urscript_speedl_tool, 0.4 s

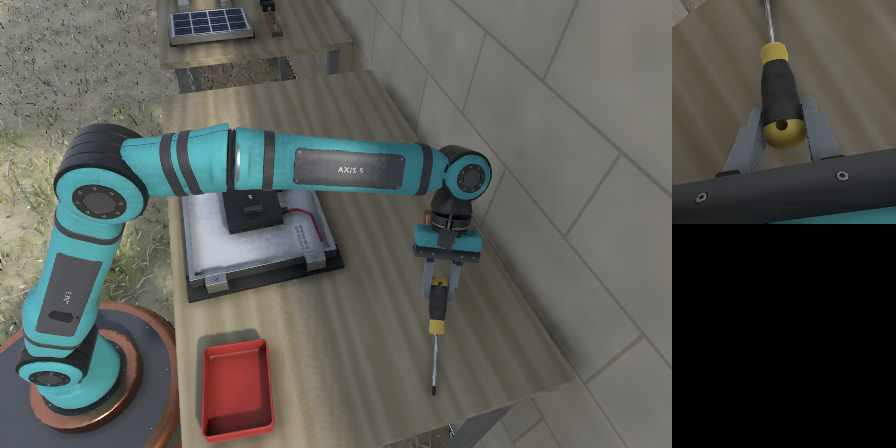R 207 676 430, -6 86 -51, -99 0 11, 32. Camera 734, 2 75 66, 100 -3 0

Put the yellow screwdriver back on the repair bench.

speedl(in_tool([-0.068, -0.001, 0.069, 0.00, 0.00, 0.00]), a=5)
rq_move(202)
